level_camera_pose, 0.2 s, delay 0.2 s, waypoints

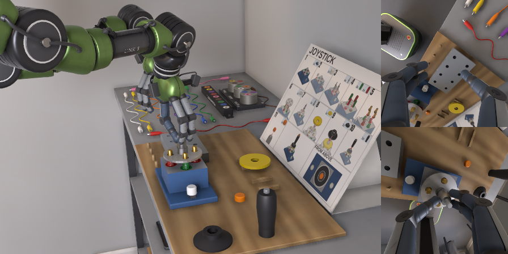R -49 462 1093, 19 95 -24, 58 -31 -76, 17, tips 0 -18 145, 12 17 146, -12 16 147. L -109 460 1322, -5 100 -5, 73 7 68, 63, tips 0 41 145, 12 -39 147, -12 -40 147. Base. Camera 601, -2 37 93, 100 6 0
R488615523519595476558469424017t500500500i500500500m500500500 L473615580495600495573507568063t500500500i500500500m500500500 B500500500

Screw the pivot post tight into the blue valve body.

R487615523530595504594470513017t500501500 L473615580495600495574507567064i500501500
